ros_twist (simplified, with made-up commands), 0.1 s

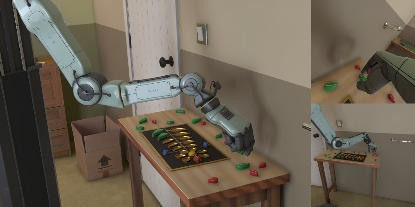R 693 285 56, 2 26 -97, 99 -13 -2, 14, tips 19 32 149, 20 80 150, 8 51 88, -13 48 79. Base. Camera 1218 -773 575, -60 74 -29, 79 61 -7

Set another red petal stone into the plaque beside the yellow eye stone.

twist: {linear: {x: 0.174, y: 0.023, z: -0.049}, angular: {x: 0.27, y: -0.02, z: -0.33}}
gripper: {position: 0.014}
thumb: {thumb_x: 0.000, thumb_y: 0.000, thumb_z: 0.000}
index: {index_x: 0.000, index_y: 0.000, index_z: 0.000}
middle: {middle_x: -0.010, middle_y: 0.004, middle_z: 0.005}
ring: {ring_x: 0.000, ring_y: 0.000, ring_z: 0.000}
cmd_vel: {linear: {x: 0.000, y: 0.000}, angular: {z: 0.00}}
